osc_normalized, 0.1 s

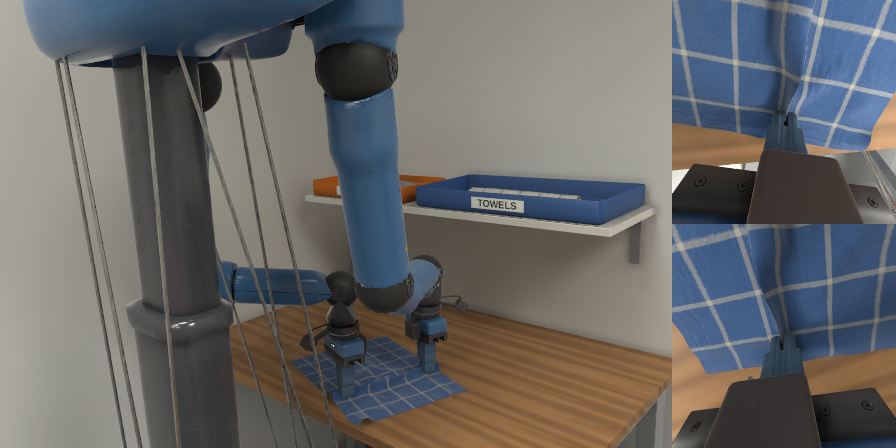R 451 -51 22, 0 1 -100, 34 94 1, 3. L 254 14 22, 0 0 -100, -33 -94 0, 2. Camera -565 -805 623, 69 69 -20, 70 -71 -5

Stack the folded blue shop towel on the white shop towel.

[0.009, 0.000, 0.066, 0.010, -0.002, -0.016, 0.88, 0.008, 0.014, 0.064, 0.009, -0.002, -0.016, 1.00]
